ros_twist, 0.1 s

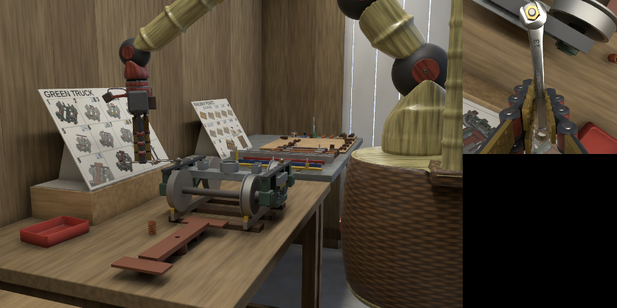R 731 88 170, -4 0 -100, -50 86 2, 12. Base. Camera 63 1103 364, 37 -92 -16, -93 -37 -1

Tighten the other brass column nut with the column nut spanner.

twist: {linear: {x: -0.002, y: -0.005, z: -0.001}, angular: {x: 0.01, y: 0.01, z: -0.02}}
gripper: {position: 0.000}
cmd_vel: {linear: {x: 0.000, y: 0.000}, angular: {z: 0.00}}
